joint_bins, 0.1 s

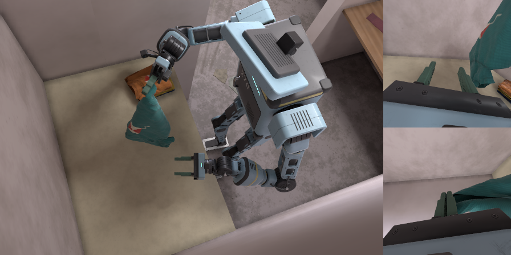R joints 75 17 -36 107 43 -56 -78, 552 4 585, 70 72 -3, 9 -13 -99, 3. L joints 1 26 -12 125 5 -26 19, 472 217 230, 95 -29 -9, -29 -96 -1, 55. Torso joints 511. Base. Camera 665 547 1670, -20 -32 -93, -95 29 11

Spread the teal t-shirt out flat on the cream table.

132 130 124 125 130 132 117 10 128 128 128 128 128 128 128 128 128 128 128 128
